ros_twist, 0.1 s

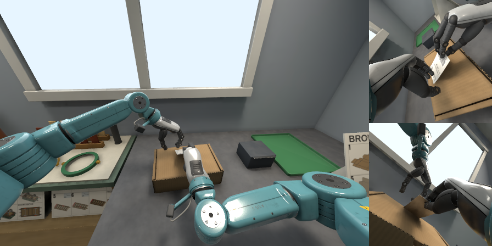R 566 -7 936, 85 14 -50, 50 5 87, 0, tips 15 43 123, 21 53 125, 4 54 125. L 623 55 928, 0 0 -100, -34 94 0, 36, tips 15 -22 125, 21 -72 125, 4 -73 126. Base. Head 0 29. Camera 217 0 1257, 88 0 -48, 0 -100 0

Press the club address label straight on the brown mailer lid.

right_twist: {linear: {x: -0.057, y: -0.010, z: -0.097}, angular: {x: 0.00, y: 0.00, z: 0.00}}
right_gripper: {position: 0.000}
right_thumb: {thumb_x: 0.000, thumb_y: 0.000, thumb_z: 0.000}
right_index: {index_x: 0.000, index_y: 0.000, index_z: 0.000}
right_middle: {middle_x: 0.000, middle_y: 0.000, middle_z: 0.000}
left_twist: {linear: {x: 0.029, y: -0.153, z: -0.033}, angular: {x: 0.00, y: 0.00, z: 0.00}}
left_gripper: {position: 0.036}
left_thumb: {thumb_x: 0.000, thumb_y: 0.000, thumb_z: 0.000}
left_index: {index_x: 0.000, index_y: 0.000, index_z: 0.000}
left_middle: {middle_x: 0.000, middle_y: 0.000, middle_z: 0.000}
cmd_vel: {linear: {x: 0.000, y: 0.000}, angular: {z: 0.00}}
head: {pan: 0.00, tilt: 0.00}
